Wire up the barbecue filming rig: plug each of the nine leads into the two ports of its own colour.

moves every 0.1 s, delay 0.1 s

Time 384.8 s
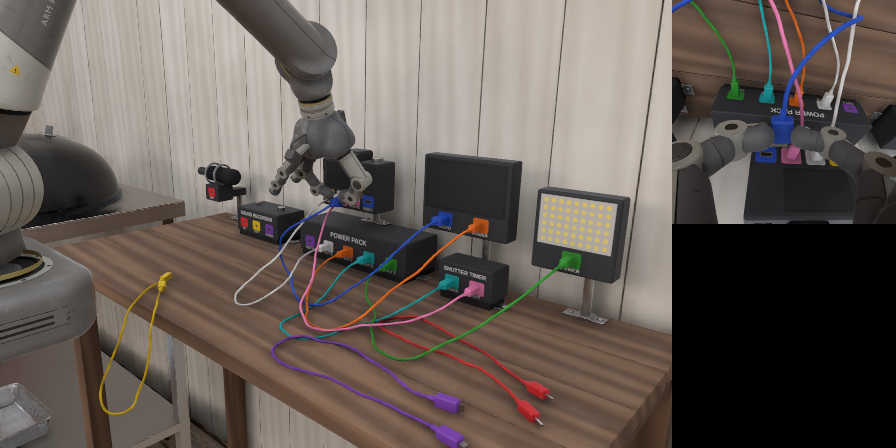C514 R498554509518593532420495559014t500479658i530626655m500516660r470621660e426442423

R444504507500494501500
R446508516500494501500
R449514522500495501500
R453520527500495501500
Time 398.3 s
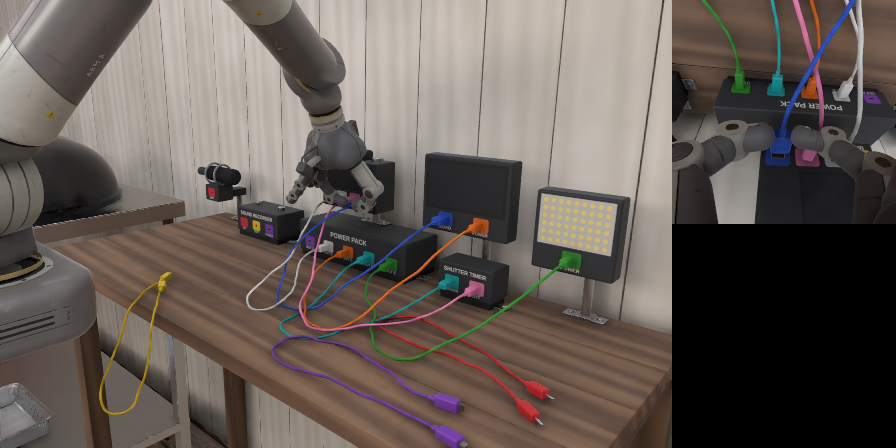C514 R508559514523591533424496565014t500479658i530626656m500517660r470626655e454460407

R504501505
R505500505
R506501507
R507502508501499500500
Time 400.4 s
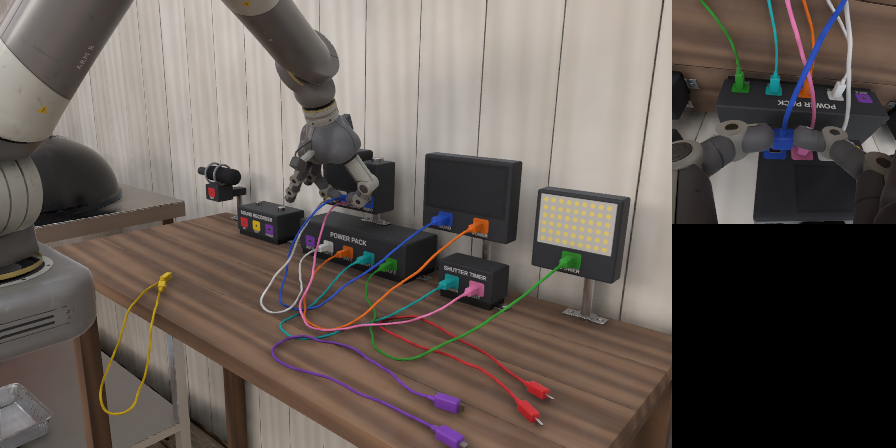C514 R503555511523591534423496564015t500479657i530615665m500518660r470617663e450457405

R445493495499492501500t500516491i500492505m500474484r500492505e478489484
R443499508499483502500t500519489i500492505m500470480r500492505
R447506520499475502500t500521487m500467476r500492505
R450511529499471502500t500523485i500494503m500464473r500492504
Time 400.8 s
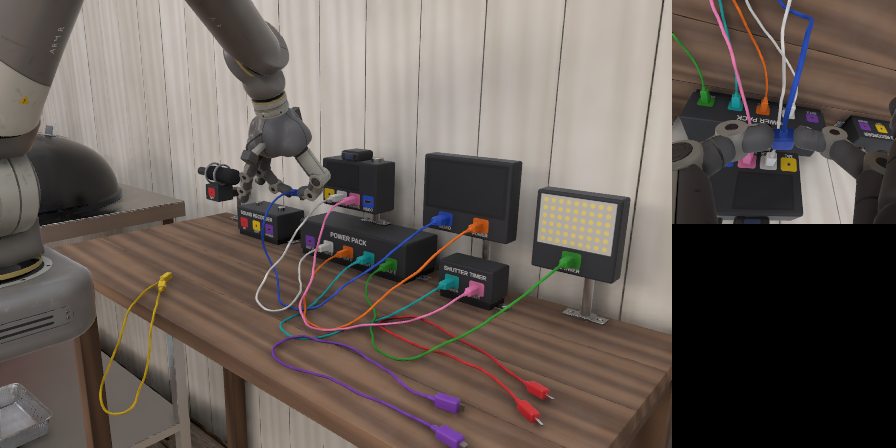C514 R479553511517591537413496550015t500479657i530606671m500518660r470608669e440452398

R454516534499470502500t500525483i500494503m500461469r500492504
R459521536499469502500i500495503r500493504
R464528537499469502500i500495502
R469533537499470502500i500496502r500496503
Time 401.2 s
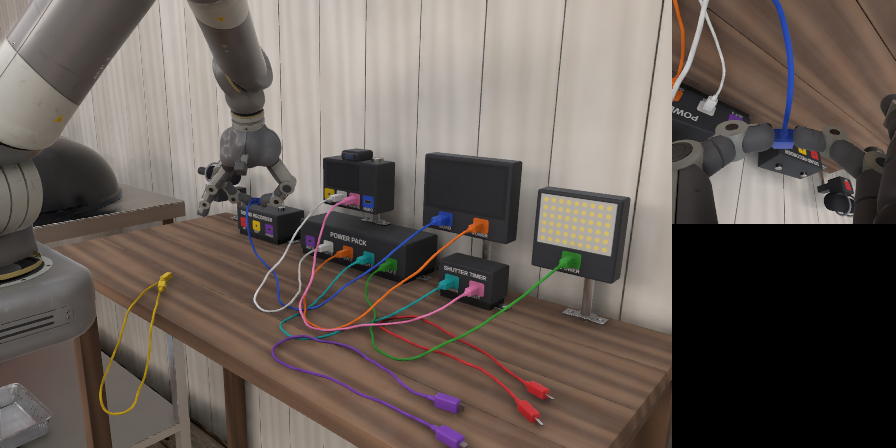C514 R459561526497592538400495505015t500479657i530600674m500518660r470599674e454461405

R474539536499470502500
R479543533499471501500i500497501r500497501
R485548528499473500500
R490549522500477500500e521545538
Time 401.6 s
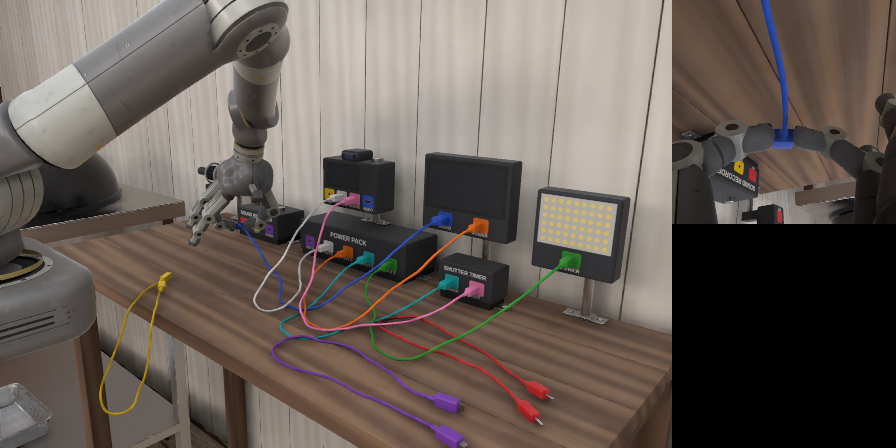C514 R448579541479593530409492460015t500480657i530595676m500518660r470595676e471478426

R495539512500487500500
R499524503
R500511499501500499500
hold
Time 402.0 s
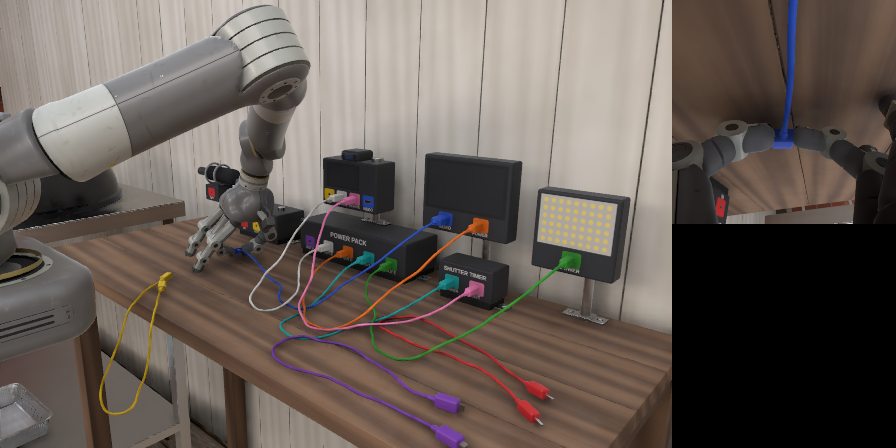C514 R446593546473593525417490445015t500480657i530599674m500518660r470594676e477492438

hold
hold
R500504499
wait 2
Rt500522486i500496502m500466475
Rt500510495i500498501m500483492
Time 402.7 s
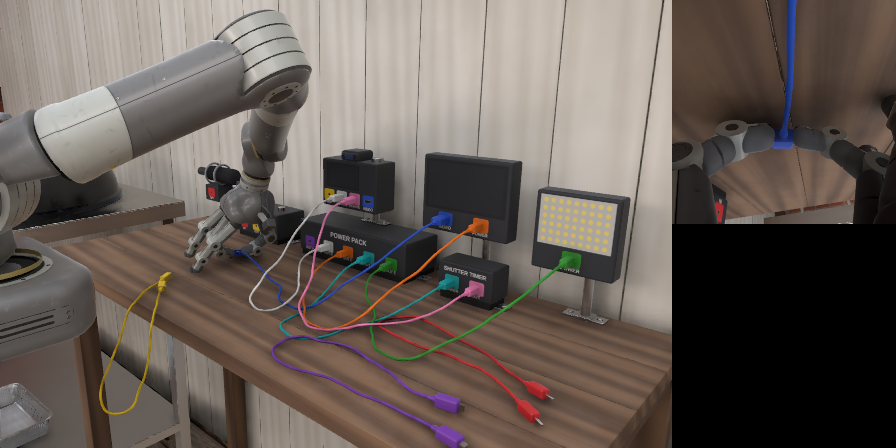C514 R446594546471593523417488445015t500480657i530601673m500518660r470594676e477494439

Rt500499500i500500501m500499500
Rt500498500i500499501m500501500
Rt500497500m500502500
Rt500496499i500497501m500503499
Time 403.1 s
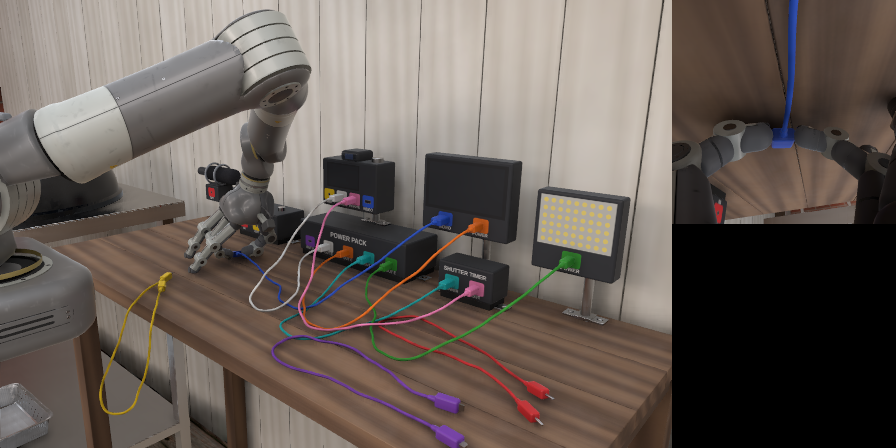C514 R446594546472593523417489445019t500477658i530605671m500520661r470594676e477494439

Ri500496502
Ri500494503
Rt500499500i500493504
Rt500501500i500492504
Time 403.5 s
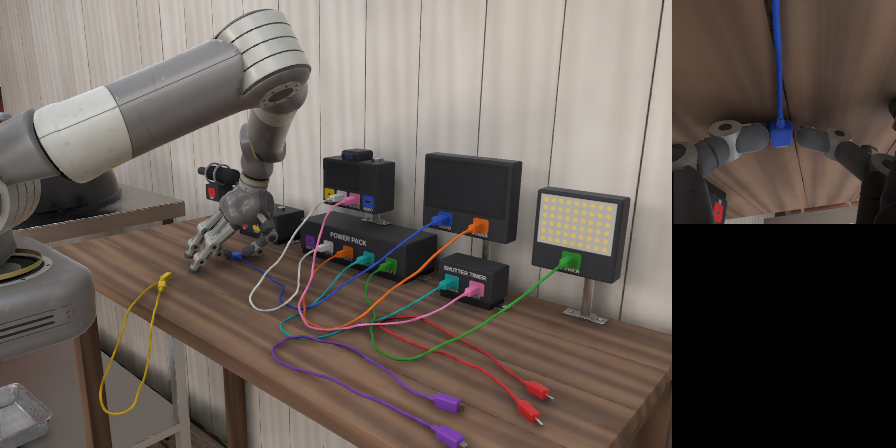C514 R446594546472593524417489445025t500474657i530606670m500522660r470594676e477493439

Ri500491505
Ri500490505
Ri500490506
R503503498i500489506
R504504495503499497500i500488506
R504504495i500487506
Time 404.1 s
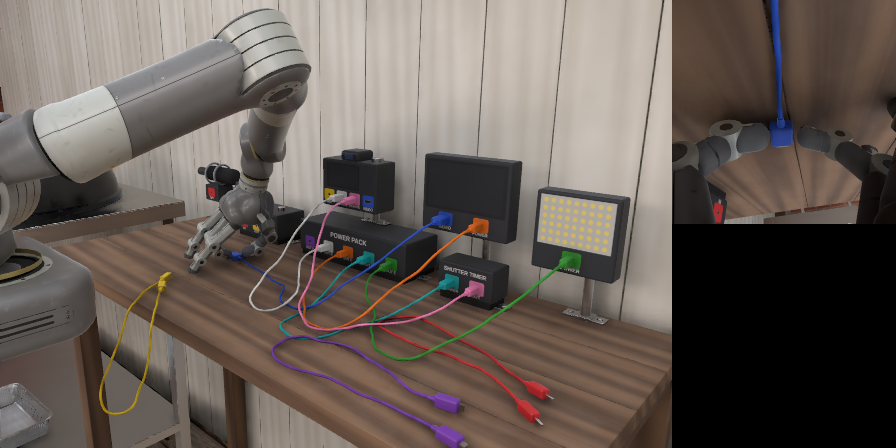C514 R446594546472593524417489445024t500475657i530605671m500522660r470594676e477493438

R504504497503499497500i500486507
Ri500486507
Ri500485508
Ri500484508
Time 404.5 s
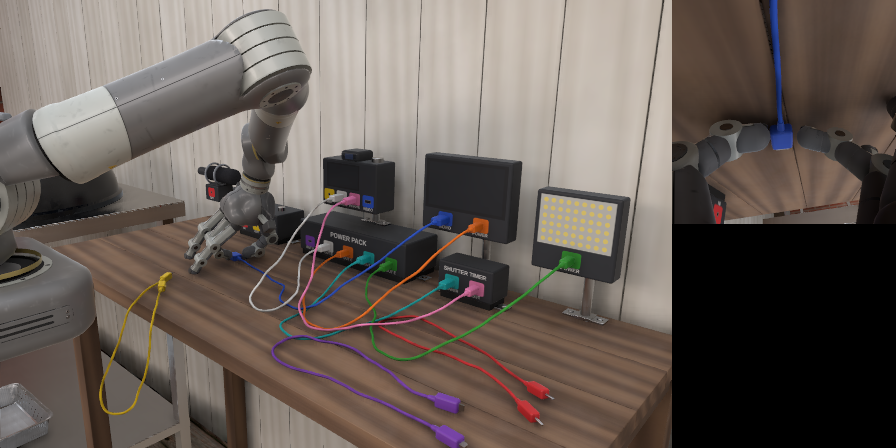C514 R446594545471593523417488445024t500475657i530605671m500522660r470594676e477494438

Ri500512492r500513494
Ri500523483r500523487
Ri500523483r500524485
Rt500499501i500517486r500521484
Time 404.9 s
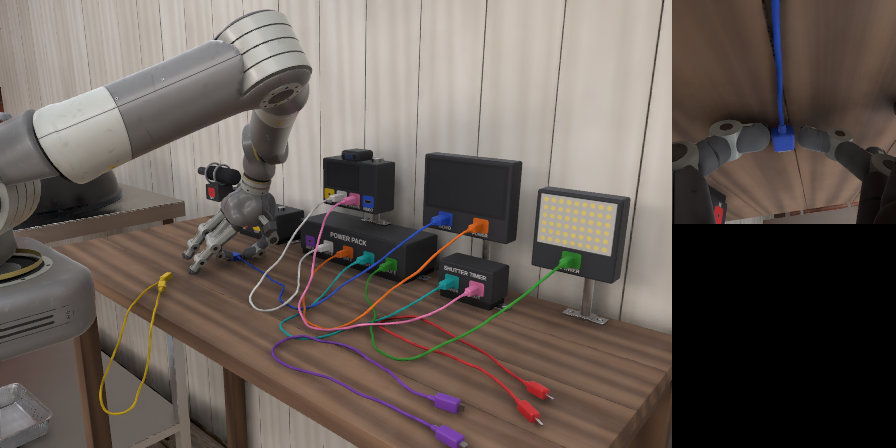C514 R447595545472593523417489445023t500475656i530614665m500522660r470606671e477494437

Ri500507493
Ri500500499r500507494
hold
Ri500502498
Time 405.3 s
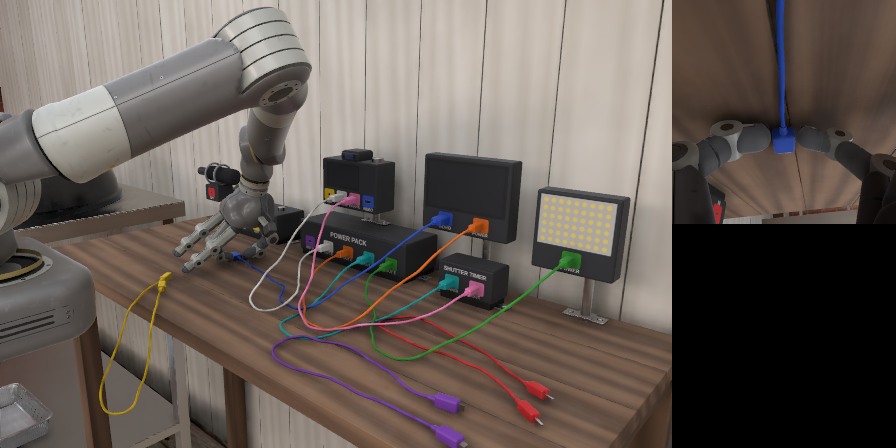C514 R447595545474593525418492444023t500476656i530627654m500522660r470626656e477493437

hold
hold
R501499499500494500500t500499502i500499500r500498502
R501498498500489500500
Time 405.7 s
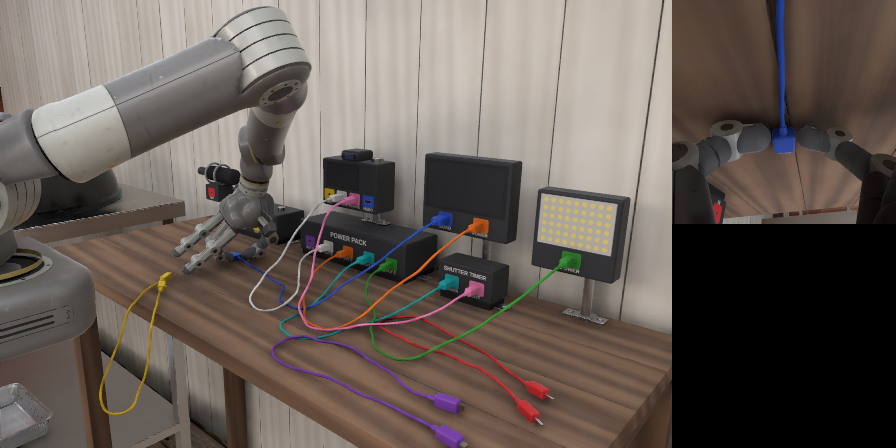C514 R447595545474593525418492444023t500476656i530627655m500522660r470627655e477493437

R501499499500493501500t500499502i500499500
R500499500t500499502i500502498
R500499500500500500500i500503497
Ri500503497
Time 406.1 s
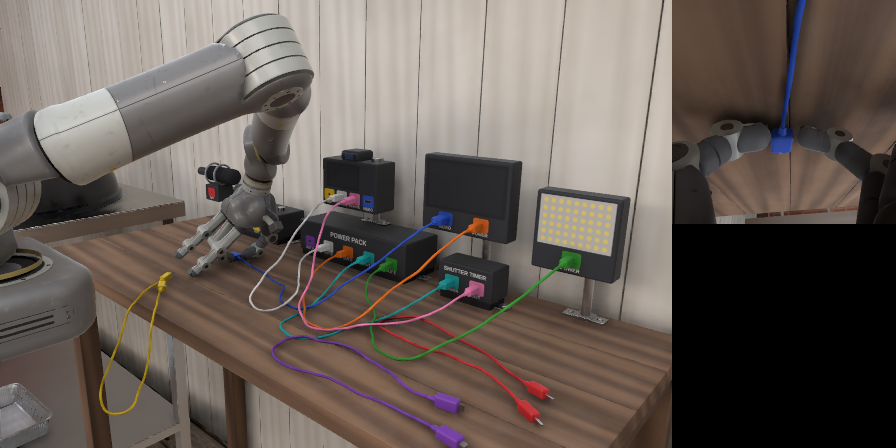C514 R447595544471593523424492435024t500475658i530621661m500522660r470625657e478495437

R500500500
Rt500499501i500503497
R499500501i500503497
Ri500503497
Ri500503497
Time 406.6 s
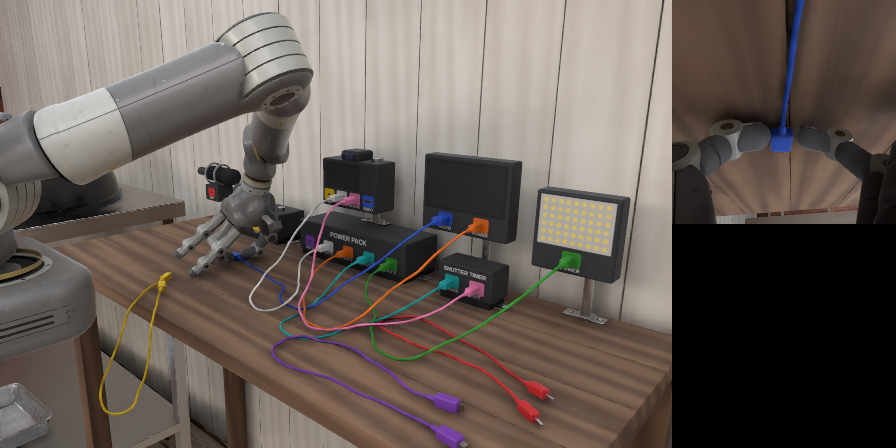C514 R447595544471593523424492435024t500475658i530618662m500522660r470625657e478494437

Rt500499500i500505496
Ri500506495
Rt500504499i500508493m500496500
Rt500505499i500505496m500495500
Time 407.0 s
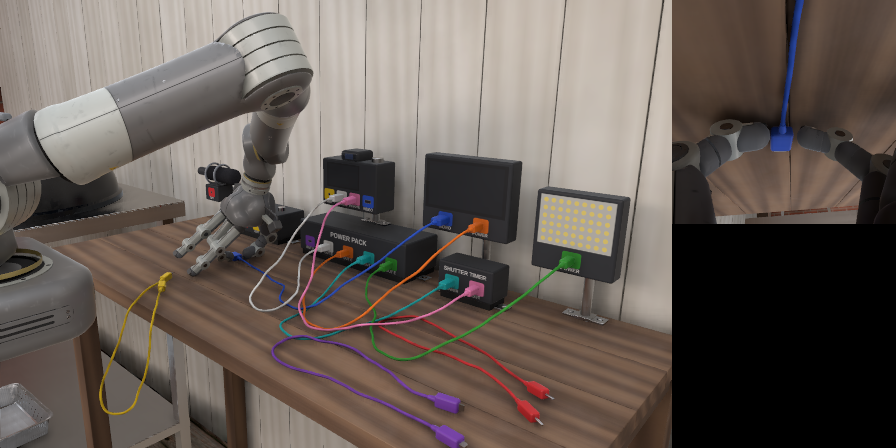C514 R447595544471593523424492435024t500475658i530620661m500522660r470625657e478494437

Ri500502498
Rt500499500m500499500
Rt500508495i500497502m500485492r500498502
Rt500518489i500493506m500471480r500495505
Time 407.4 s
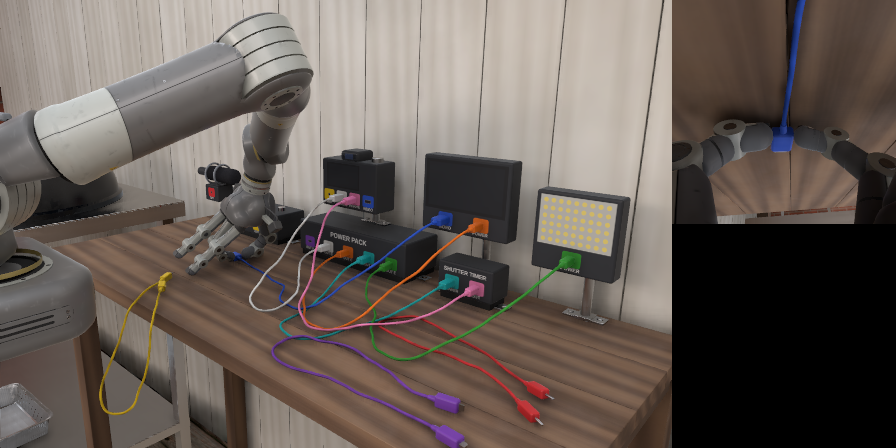C514 R447595544471593523424492435019t500477658i530624657m500519660r470625657e478494437

Rt500525483i500493506m500463471r500491507
Ri500492506m500465473r500491507
Rt500527482i500492506m500463472r500492506
R500497500i500492506r500492505
